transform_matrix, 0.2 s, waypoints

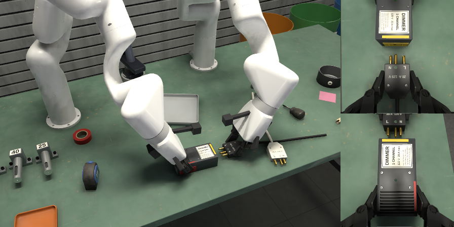R 503 -98 36, 14 46 -88, 96 -29 0, 66. L 550 80 36, -14 -45 -88, -96 28 0, 49. Camera 1045 -472 774, -65 40 -64, 55 84 -3
right matrix: 0.252 0.958 0.141 0.503 0.842 -0.288 0.456 -0.098 0.477 0.004 -0.879 0.036; gripper: 0.066
left matrix: -0.248 -0.959 -0.136 0.550 -0.845 0.283 -0.455 0.080 0.475 0.002 -0.880 0.036; gripper: 0.049

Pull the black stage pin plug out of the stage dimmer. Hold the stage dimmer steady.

right matrix: 0.254 0.958 0.136 0.500 0.848 -0.288 0.445 -0.099 0.465 0.002 -0.885 0.032; gripper: 0.050
left matrix: -0.215 -0.971 -0.108 0.550 -0.855 0.241 -0.459 0.085 0.472 -0.006 -0.882 0.038; gripper: 0.034
